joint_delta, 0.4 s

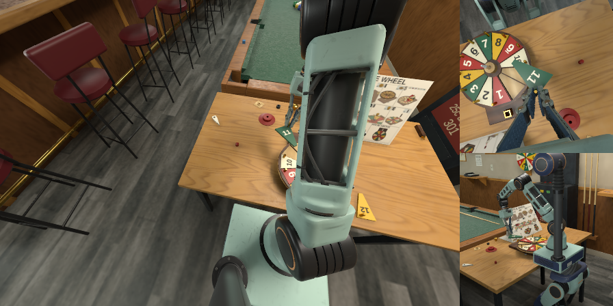R joints -25 35 -34 92 19 76 -12, 479 11 177, -27 3 -96, 5 100 2, 9. Torso joints 339. Base. Camera -14 151 660, 50 12 -86, 24 -97 0

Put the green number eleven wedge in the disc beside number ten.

R497489523619420365279491
